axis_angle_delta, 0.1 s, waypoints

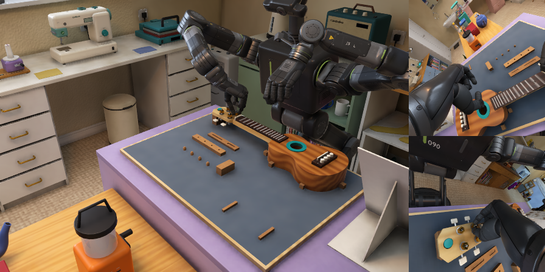R 394 28 86, -3 3 -100, -75 66 5, 0, tips 12 35 124, 17 57 126, 7 45 63, -10 43 56, -22 42 51. L 434 236 203, 0 0 -100, -100 0 0, 10, tips 17 -29 106, 17 -65 108, 6 -43 74, -10 -40 66, -21 -39 59. Base. Camera 1245 870 686, -55 -66 -51, -77 64 -1

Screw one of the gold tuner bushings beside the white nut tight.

right position: 0.0 0.0 0.2; rotation: -0.21 -0.14 -0.97 0.2; gripper: 0.1; thumb: -0.1 -0.1 0.0; index: 0.0 0.1 0.0; middle: 0.0 0.0 0.0; ring: 0.0 0.0 0.0; little: 0.0 0.0 0.0
left position: 0.0 0.1 0.0; rotation: 0.19 0.06 -0.98 0.8; gripper: 1.1; thumb: 0.0 0.0 0.0; index: 0.0 0.0 0.0; middle: 0.0 0.0 0.0; ring: 0.0 0.0 0.0; little: 0.0 0.0 0.0
base: 0.0 0.0 0.0
